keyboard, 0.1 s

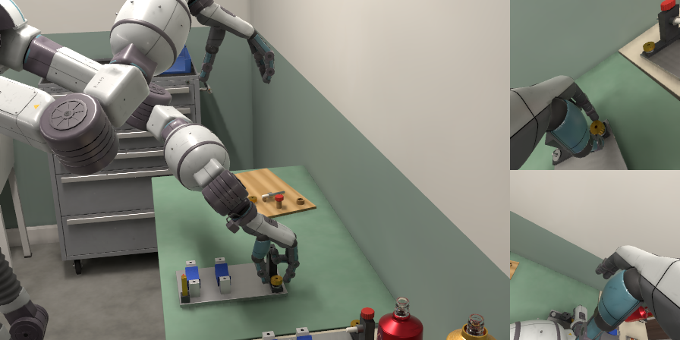R -51 369 1521, 0 100 0, 100 0 3, 119, tips 21 -14 152, 30 130 154, 6 130 155. L 39 843 1420, 0 100 1, -98 0 -18, 16, tips 19 -33 153, 25 -83 156, 9 -56 87. Camera 892, -1 37 93, 100 2 0

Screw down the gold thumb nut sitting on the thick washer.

L> x16 thumb 1 -5 -1 index 0 5 -1
